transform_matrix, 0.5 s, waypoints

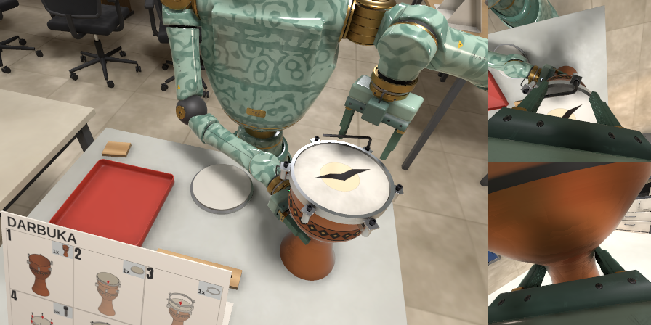R 482 225 129, 63 77 -11, 77 -64 -1, 82. L 402 259 338, -1 0 -100, 41 91 0, 79. Base. Camera 894 113 732, -68 -13 -72, -24 97 5
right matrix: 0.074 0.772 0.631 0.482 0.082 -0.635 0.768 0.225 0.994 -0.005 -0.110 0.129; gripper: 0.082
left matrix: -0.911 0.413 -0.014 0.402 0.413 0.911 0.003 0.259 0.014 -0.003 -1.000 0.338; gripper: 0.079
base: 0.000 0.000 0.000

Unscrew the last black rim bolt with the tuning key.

right matrix: 0.072 0.773 0.630 0.482 0.082 -0.635 0.769 0.225 0.994 -0.004 -0.109 0.129; gripper: 0.072
left matrix: -0.911 0.412 -0.010 0.454 0.412 0.911 -0.002 0.289 0.008 -0.006 -1.000 0.342
